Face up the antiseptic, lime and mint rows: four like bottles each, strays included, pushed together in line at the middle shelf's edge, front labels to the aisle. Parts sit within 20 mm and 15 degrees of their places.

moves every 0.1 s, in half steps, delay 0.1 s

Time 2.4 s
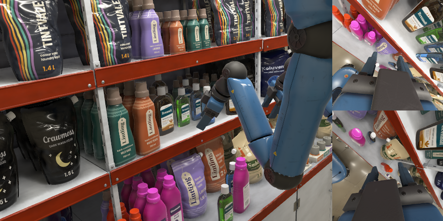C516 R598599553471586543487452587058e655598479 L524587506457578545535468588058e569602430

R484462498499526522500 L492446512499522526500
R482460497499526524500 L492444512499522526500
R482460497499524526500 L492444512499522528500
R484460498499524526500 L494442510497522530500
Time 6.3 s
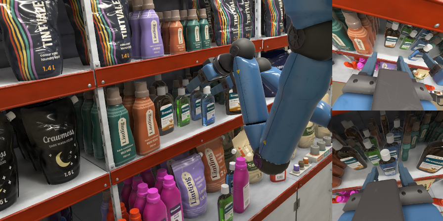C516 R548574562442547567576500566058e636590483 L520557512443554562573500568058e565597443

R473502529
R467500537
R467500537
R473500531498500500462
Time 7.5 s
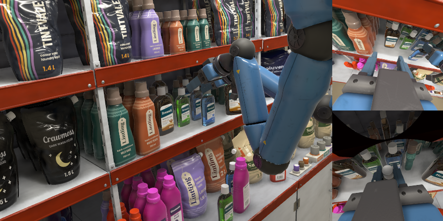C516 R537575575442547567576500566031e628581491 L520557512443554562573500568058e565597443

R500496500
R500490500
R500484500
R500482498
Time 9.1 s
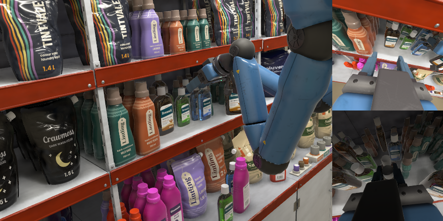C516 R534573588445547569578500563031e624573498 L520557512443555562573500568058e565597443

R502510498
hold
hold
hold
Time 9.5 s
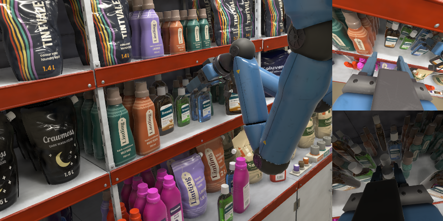C516 R534575588445547569578500563042e624573498 L520557512443554562573500568058e565597443

hold
hold
hold
R510500486 L499504518502502502500
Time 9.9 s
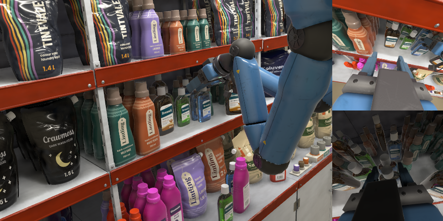C516 R534575588445547569578500563057e624574498 L520557512443555562573500568058e565597443

R521498475 L499510540
R529498465 L498520566504500504500
R537496461 L499526588506502506500
R555492468498500498500 L499530598506502506500
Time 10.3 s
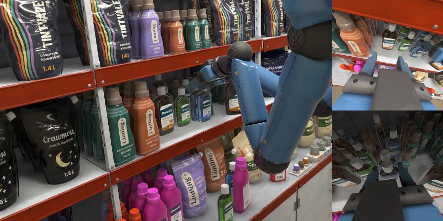C516 R538575583444547569578500563057e627578495 L520560520442552563574500568058e566597444

R571484478496502496500 L497530604508502506500
R585480485494504496500 L497530606508502506500
R593478483494504496500 L499530604508504506500
R597476483494502496500 L499528600508504506500
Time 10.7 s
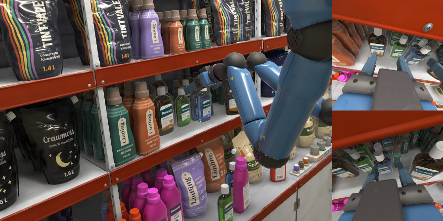C516 R553572577446549568579500562057e635585491 L519567543441547566574500567058e568595449

R597476483492502494500 L497526594508502506500
R597476481492504494500 L498520570506502504500
R597478483494504494500 L499512544
R593478483494502494500 L501506524
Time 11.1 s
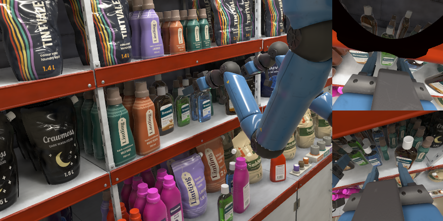C516 R574566573450555567580500560057e643589491 L518573563440541569575500566058e567591456

R585478483494502496500 L502502508
R566484488494502496500 L500498502502500502500
R544490491496502498500
R520494497
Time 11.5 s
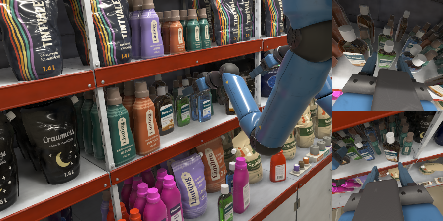C516 R593562569452559565581500559057e649591492 L519574566440540569576500565058e567590458

hold
hold
hold
hold
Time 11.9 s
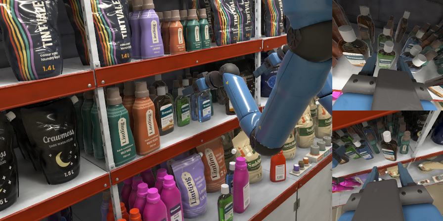C516 R595562569453559565581500558057e649591492 L518574567440540569576500565058e567590458

hold
R502498498 L502498498
hold
hold
R500498500
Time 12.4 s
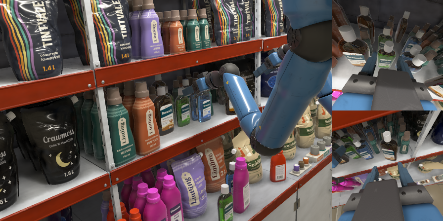C516 R595561569453559565581500558057e649591492 L519574566440540569576500565058e567590458

hold
hold
L492500508500500498500
L483502517
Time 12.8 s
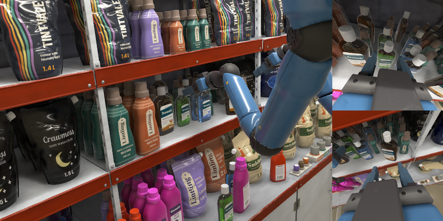C516 R595561569453559565581500558057e649591492 L518574567440540569576500565058e567590458

R500500500 L475502529
L467504537
L467502537
L473502531500500500462
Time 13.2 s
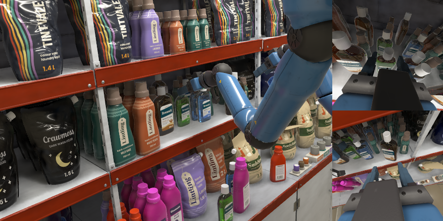C516 R595561569453559565581500558057e649591492 L512575574440541569576500565058e565587463

L481500521
L488496514
L494498506
hold
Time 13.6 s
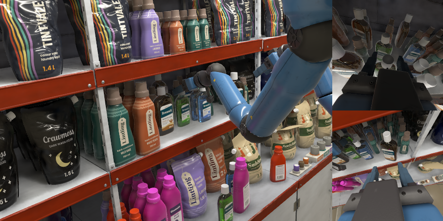C516 R595561569453559565581500558057e649591492 L508575578440541569576500566052e562583467

hold
L500500498500500500484
hold
hold
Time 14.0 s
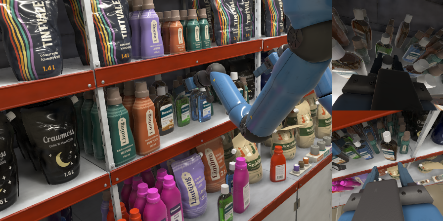C516 R595561569453559565581500558057e649591492 L508575578440541569576500565030e562583467

L500494500
L500488500
L500482500
L502482498
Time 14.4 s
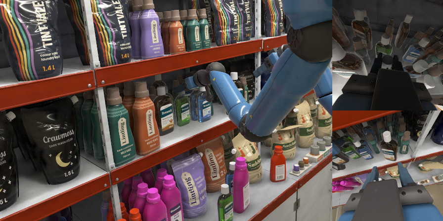C516 R595561569453559565581500558057e649591492 L508574578440541569576500565030e562583467

L502488498
hold
hold
hold
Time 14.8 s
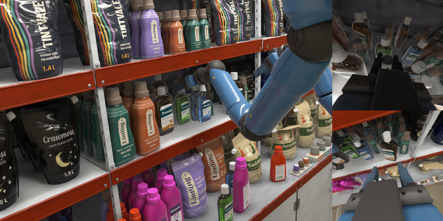C516 R595561569453559565581500558057e649591492 L508572578440541569576500565030e562582468

L507494480
L511490458
L510490432
L503492410500502502500
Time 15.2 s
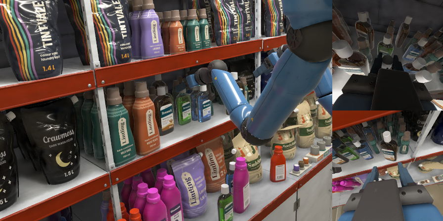C516 R595561569453559565581500558057e649591492 L510571572441541569576500565030e563585465

L487494398
L469492397500502500500
L455494401
L449498404500502500500
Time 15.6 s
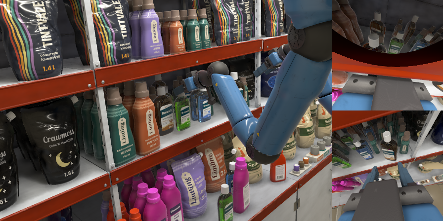C516 R595561569453559565581500558057e649591492 L506570550442541570577500564030e563593451

L449502412
L452504420
L466506441
L479510461500502500500
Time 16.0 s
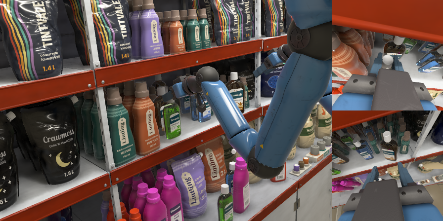C516 R595561569453559565581500558057e649591492 L495571532443541571578500563030e560598439

L491518482
L498520494500500502526
L500512500
hold
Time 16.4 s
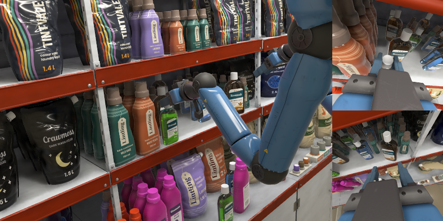C516 R595561569453559565581500558057e649591492 L493575529443541571578500562030e561599434

hold
hold
hold
hold
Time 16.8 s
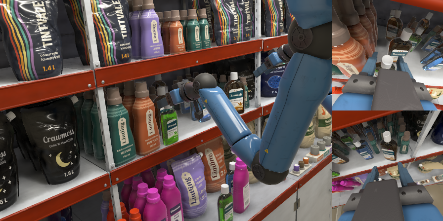C516 R595561569453559565581500558057e649591492 L493575529443541571578500562056e561599434

hold
hold
R512502496500498498500 L510500486
R526504493500494498500 L521498473502500498500
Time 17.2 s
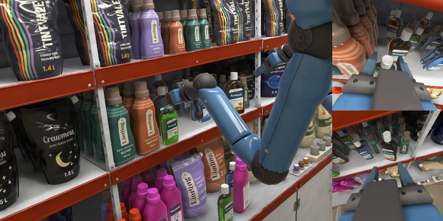C516 R595561569453559565581500559057e649591492 L493575528443541571578500562056e561599434

R546506487500490500500 L531496463
R562508486500486500500 L537494463
R575512482498482500500 L546488489500498502500
R581514482498480500500 L551484522502496502500
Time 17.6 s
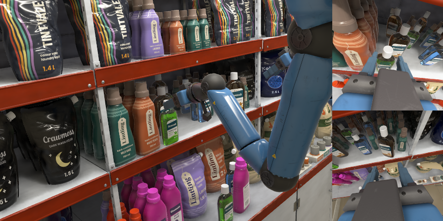C516 R607563566448560561575500566057e656594491 L500574521443540571578499563056e566602428

R577516484500482500500 L544484549504496502500
R566514486500484500500 L532484571504496504500
R546510489500488500500 L515486589504498504500
R528506495500494498500 L501490600504498502500
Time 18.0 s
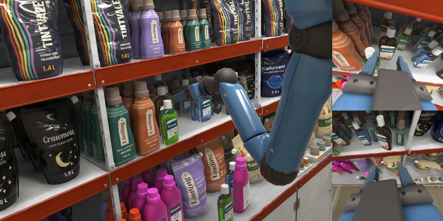C516 R623566562440560553566500575057e667597488 L509570534440537571576500565056e567600434

R514502496498496498500 L491494606504498504500
R504500498 L489496606504500504500
R500500500500500500500 L485498606506500504500
L481502603506500504500
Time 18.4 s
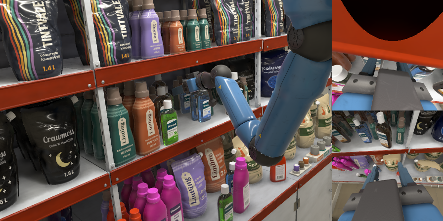C516 R625567562439560551564500577057e669597488 L507569557438533571575500566056e564594450

L475512597506502504500
L469520587506502504500
L474520563
L483514539
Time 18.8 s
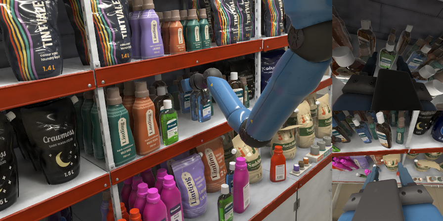C516 R626567562439560551564500577057e669597487 L502572578437528572575500566056e561585463

L489508520
hold
hold
L500500500
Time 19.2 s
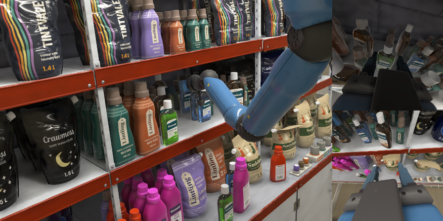C516 R625567562439560551564500577057e669597487 L500574582437528573575499566056e559582467

hold
hold
hold
L500498498502500502500
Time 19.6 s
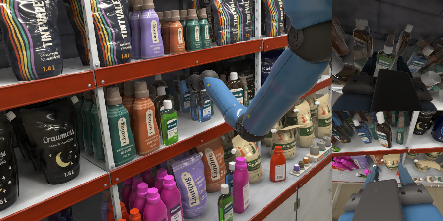C516 R625567562439560551564500577057e669597487 L500574582437528573576499566056e559582467

L496498502
L488500512
L477502523
L469502535
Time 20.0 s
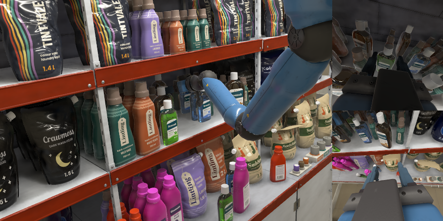C516 R626567562439560551564500577057e669597487 L498574584437527573575500566056e559581468

L465502539500500502500
L469500535
L477500527500500500464
L483498517
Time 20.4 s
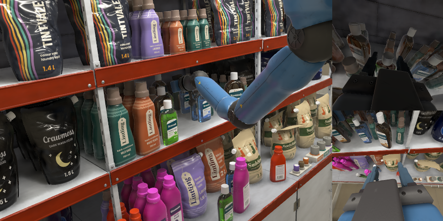C516 R625567562439560551564500577057e669597487 L491574592437527573575500566056e555574475

L490498508
hold
L500500500
L500500500500500500490
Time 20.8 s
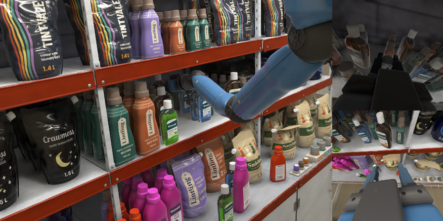C516 R626567562439560551564500577057e669597487 L489574594437527573575500566030e553570477

L500500500500500500490
L500498500500500500490
L500494500
L500490500
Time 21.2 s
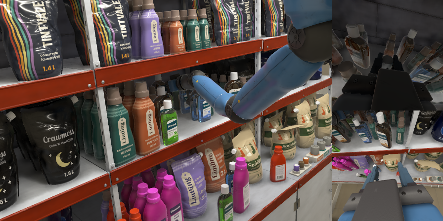C516 R625567562439560551564500577057e670597487 L489574594437527573575500566030e553570477

L500482500
L502480498
hold
L502494498
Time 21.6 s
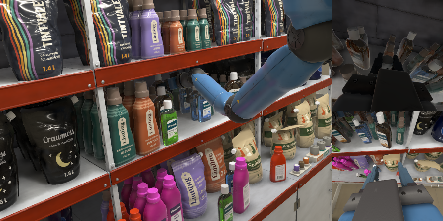C516 R625567562439560551564500577057e669597487 L489572594437527573575500566030e553570478

hold
hold
L512494486
L527492471500500498500
